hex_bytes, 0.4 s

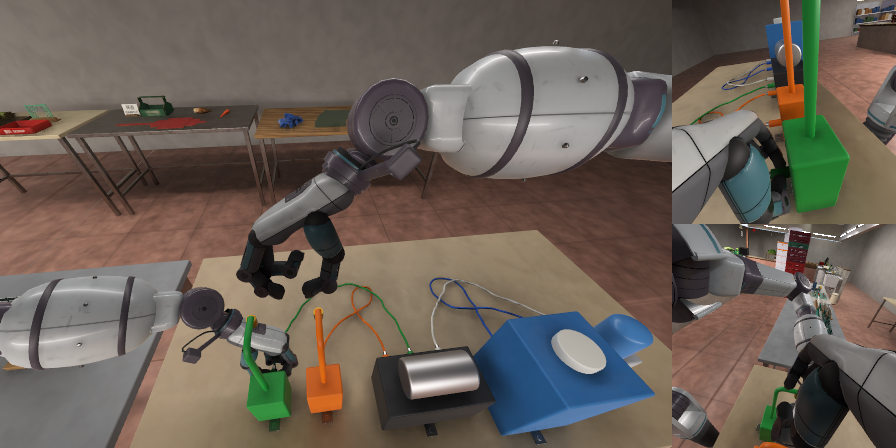R -57 293 187, 1 92 -38, -100 0 -3, 10, tips 24 37 134, 26 80 135, 9 55 93. L -149 665 198, 11 91 -40, -97 0 -26, 0, tips 19 -43 131, 27 -71 135, 9 -55 79. Base. Camera 1547, 0 65 76, 100 0 0

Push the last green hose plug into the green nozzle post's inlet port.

800800800800800800EB08008008008008008008008008007737D77C480D7F07F2FFF800800800800800800800800800800800800
